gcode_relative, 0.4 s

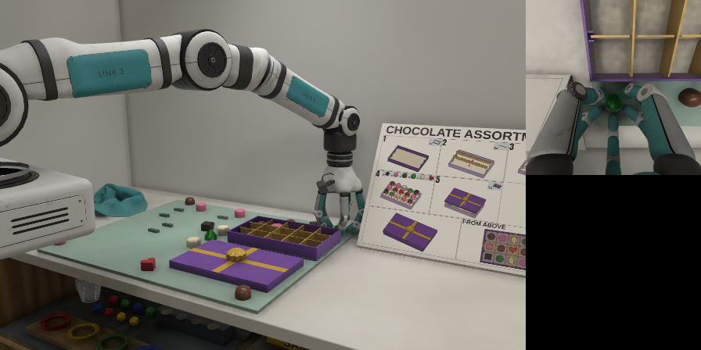R 788 -113 27, 0 0 -100, 70 72 0, 38, tips 0 -27 146, 25 -8 147, 16 21 147, -16 22 147, -26 -8 147. Base. Camera -185 -714 401, 74 64 -21, 65 -76 -1

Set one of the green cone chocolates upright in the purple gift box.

G91 G1 X-0.6 Y0.3 Z-2.9 A0.0 B0.0 C0.0 S26.4
M100 (thumb) 0.0 6.1 -0.5
M100 (index) -6.6 2.4 0.0
M100 (middle) -3.3 -4.5 -0.1
M100 (ring) 2.9 -4.0 -0.1
M100 (little) 4.9 1.1 -0.3
